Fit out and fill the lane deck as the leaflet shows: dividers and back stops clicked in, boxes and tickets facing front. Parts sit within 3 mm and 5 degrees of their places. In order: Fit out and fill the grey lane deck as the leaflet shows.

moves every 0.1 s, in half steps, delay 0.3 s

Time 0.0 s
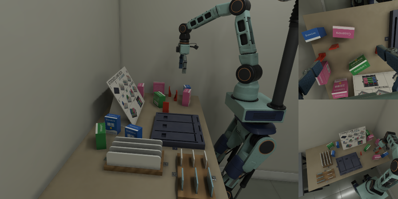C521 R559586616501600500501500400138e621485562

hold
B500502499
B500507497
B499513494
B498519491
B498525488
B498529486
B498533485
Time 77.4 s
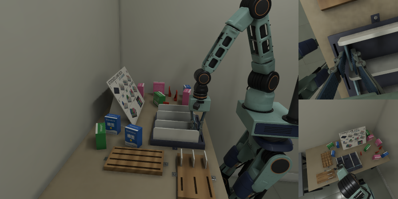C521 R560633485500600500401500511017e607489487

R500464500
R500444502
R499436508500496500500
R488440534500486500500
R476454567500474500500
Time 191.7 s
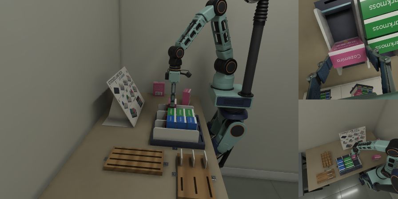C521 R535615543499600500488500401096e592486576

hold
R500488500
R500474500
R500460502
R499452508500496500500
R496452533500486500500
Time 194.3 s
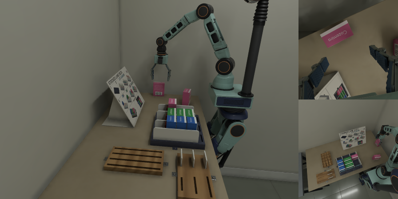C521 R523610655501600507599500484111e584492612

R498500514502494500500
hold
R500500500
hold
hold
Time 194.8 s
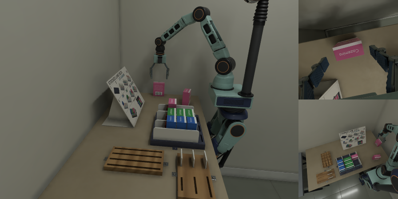C521 R522611664501600508600499496111e582494616

R500510500
R500520500
R500534500
R502542498
R500540500
R500530500
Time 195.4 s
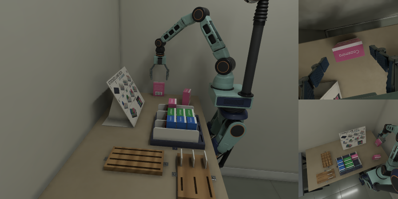C521 R522615664501600508600499496111e580496617

R500520500
R500510500
hold
hold
R500500500500498500472
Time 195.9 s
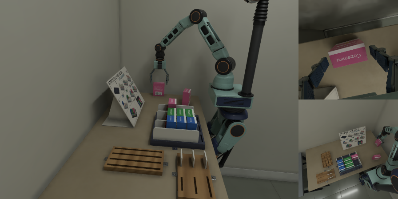C521 R522623664501600508600499496111e577498619

hold
hold
hold
hold
hold
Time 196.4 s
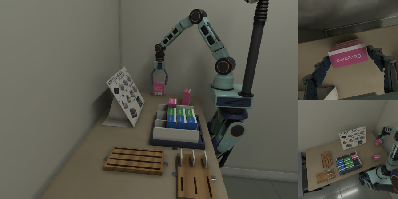C521 R522623664501600508600499497090e577498619

hold
hold
R500486498
R499468494500504500500
R497444472500516502500
R496430444498532502500
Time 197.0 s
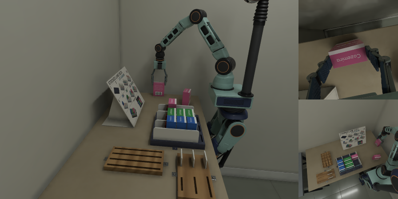C521 R522622664501600508600499497088e578498619

R494432416498546500500
R490442400496554500500
R490452392496558498500
R491458390496562498500
R491462388496562498500
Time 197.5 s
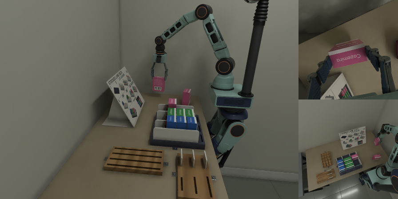C521 R520605647501600507593501464088e585490607

R491464384496562500500
R489464387498564498500
R491464386498564498500
R489464387498564498500
R491464388498564498500
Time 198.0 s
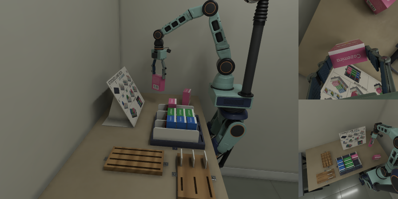C521 R518595617505600504558500418088e591486595

R490464394498560496500
R491468402498554496500
R493476420500544498500
R496482444500532498500
R499490470498518498500
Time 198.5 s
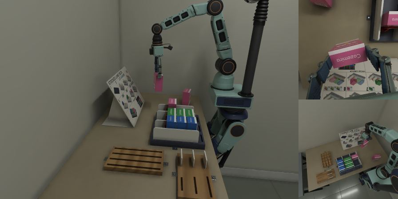C521 R515585588507600500504500400088e592485588

R499496488
R500498496500502500500
hold
R500500500
hold
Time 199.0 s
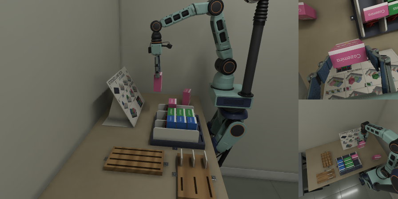C521 R514583579508600499488500401088e592485586

hold
B496504500
B489510500
B481517500
R502498498500500502500 B474523500
B469528500
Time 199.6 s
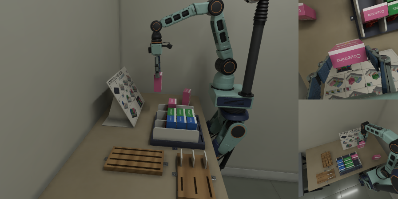C521 R516583578509600499488500401088e593485584

B465532500
B463534500
B463534500
B464532500
B467529500
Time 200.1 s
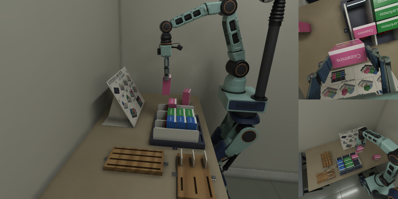C521 R531583560508600499488500401088e609485566

B472525500
B479520500
B486513500
B493506500
hold
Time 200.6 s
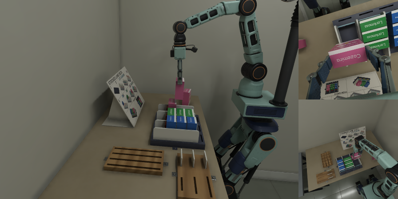C521 R546583543507600499488500401088e624485550

hold
hold
hold
R502506500
R502516500
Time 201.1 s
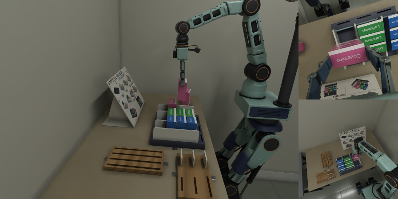C521 R547583542508600499488500401088e625485548

R504520500
R504522500
R502524502
R500528502
R500536500
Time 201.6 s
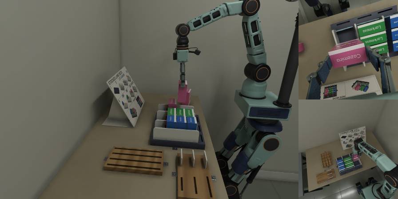C521 R548587542508600499488500401088e625485548

R500548500
R500554500
R500556500
R500556500
R500554500
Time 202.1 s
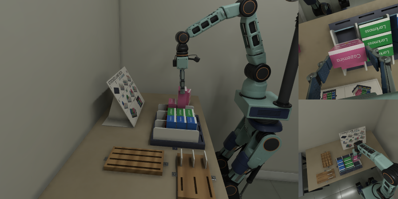C521 R548598542508600499488500401088e620487547

R496550500
R494542501
R496530500
R500520500
R500510500
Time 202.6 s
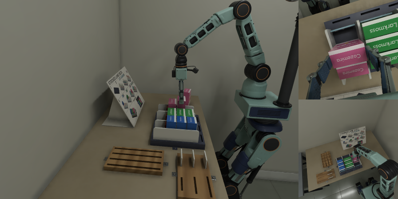C521 R547612542508600499488500401088e613491547

R500506500
hold
R500502500500500500500
hold
hold
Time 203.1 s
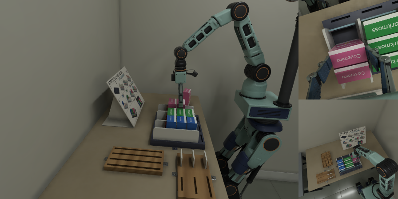C521 R547615542508600499488500401088e611492547

R500502500500500500510
hold
hold
hold
hold
hold
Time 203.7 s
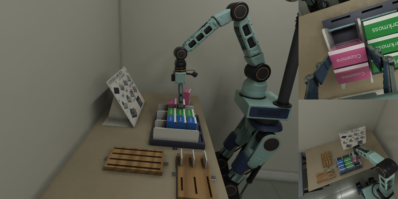C521 R547615542508600499488500401098e611492546

R500486500
R500470500
R500458502
R501452508
R510454531500504500500
R519462558500506502505
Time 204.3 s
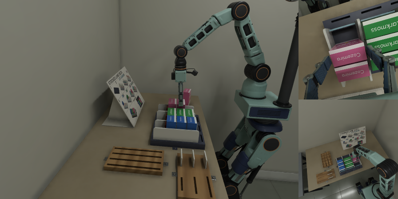C521 R547611542508600499488500401098e614490547

R528484589500506502500
R533504609500508502509
R534516617502510504500
R535516615502510504512
R537516614502510504500
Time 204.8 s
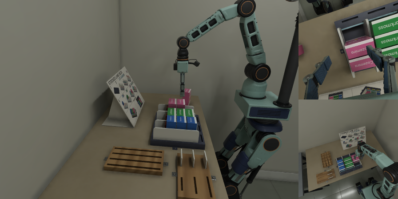C521 R552603557506600499484500401098e623486552

R536516617502510504500
R536518617502508502500
R536518617502510504500
R533516613502510504500
R532514603502508504500
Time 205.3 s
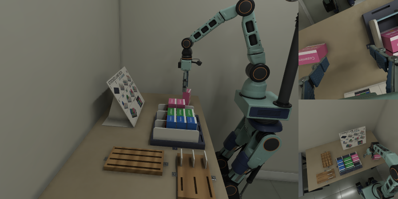C521 R562607588503600499475500403110e625486560

R526512582502506502500
R519508558502504502500
R510504533
R504502514500502500500
hold
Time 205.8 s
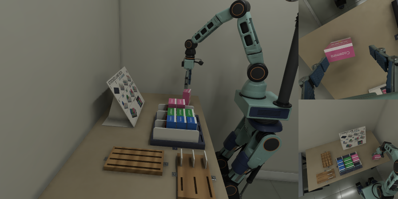C521 R570611615500600499468499405110e622488569

hold
R500500500502500500500
hold
hold
R500508500
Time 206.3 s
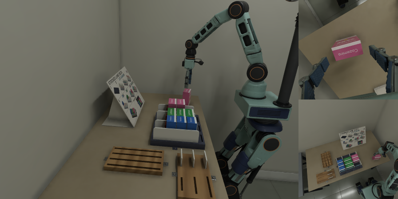C521 R571611618500600499467499405110e622488569

R500520500
R500534500
R500542500
R500538500
R500530500
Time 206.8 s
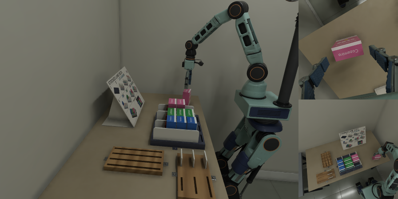C521 R571614618500600500467500405110e620490571

R500518498
R500510498
hold
hold
R500500500500500500473
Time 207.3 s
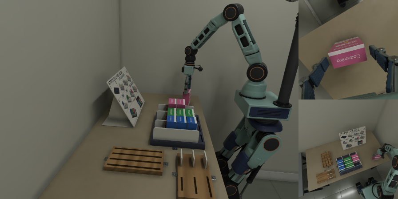C521 R571622618500600500467500405110e616492573

hold
hold
hold
hold
hold
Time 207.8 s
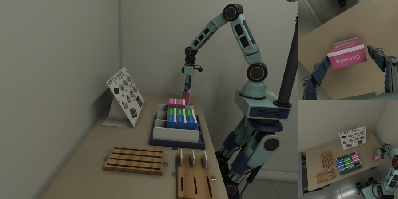C521 R571623618500600500467500405092e616492573

hold
hold
R500484500
R499466494
R497440470500498500500
R492424445500496500500
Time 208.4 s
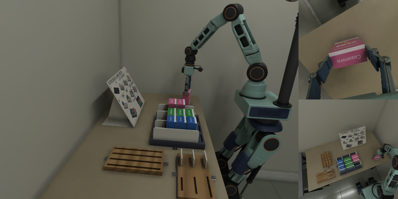C521 R571621618500600500467500405088e617491572

R489424421500492500500
R487430405500492500500
R486438395498492500500
R488446395498492498500
R487454405498492498500
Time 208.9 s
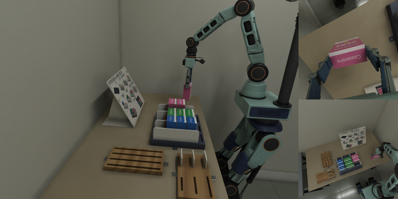C521 R569603601499600501472500404088e631484561

R486462417498492500500
R479466426498494500500
R472466429498494500500
R464462416498494500500
R464458401498492500500
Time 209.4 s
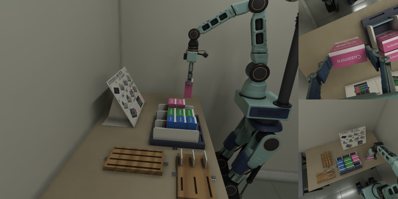C521 R565591577499600500478500402088e641481554

R474460396500492500500
R484468399500492500500
R502484413498492500500
R516498432498494500500
R521518455
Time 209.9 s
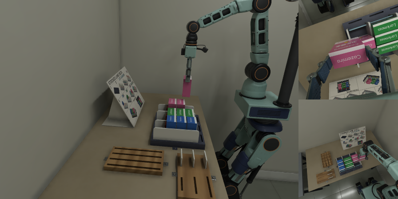C521 R557581551499600501485501401088e641481551

R515530474498498500500
R507526489
R502512498
hold
hold
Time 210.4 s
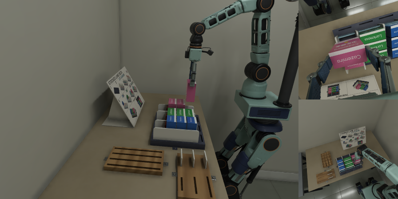C521 R561585540499600500488500401088e642481550

R500500500
hold
R500504500
R500512502
R502518504502500498500
R500522502
R498530500500500500500
